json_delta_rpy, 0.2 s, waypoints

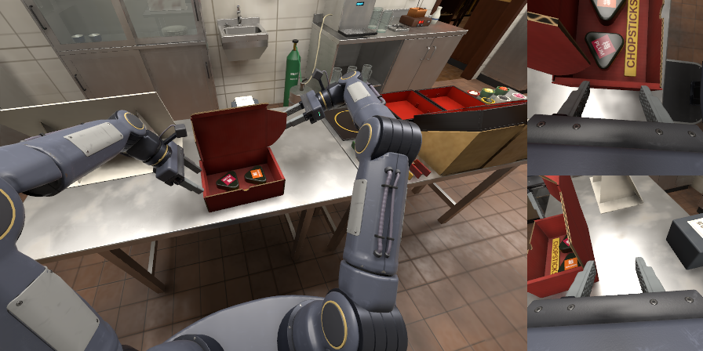R 630 -233 146, 14 87 -47, 98 -17 -3, 56. L 486 74 85, 2 -51 -86, -100 -3 -1, 70. Base. Camera 50 -19 548, 65 -16 -74, -23 -97 0

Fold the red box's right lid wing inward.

{"right": {"position": {"x": -31.1, "y": 14.3, "z": -0.9}, "rotation": {"roll": 0.0, "pitch": -0.3, "yaw": -0.1}}, "left": {"position": {"x": -1.6, "y": 0.4, "z": -5.8}, "rotation": {"roll": 0.6, "pitch": 0.5, "yaw": -0.2}}, "base": {"forward": 0.1, "left": -0.1, "turn_left": 0.0}}
